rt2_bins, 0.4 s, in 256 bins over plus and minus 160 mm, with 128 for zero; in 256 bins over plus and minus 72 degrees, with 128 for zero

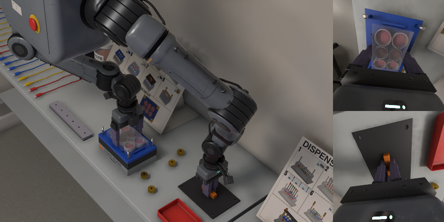R 320 -326 18, 0 0 -100, -100 0 0, 13. L 215 -16 89, 0 0 -100, 100 -1 0, 85. Base. Camera -609 -1149 1381, 51 58 -64, 77 -63 4

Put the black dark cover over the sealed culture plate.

0 128 128 128 128 128 128 255 128 128 128 128 128 128 0 128 128 128
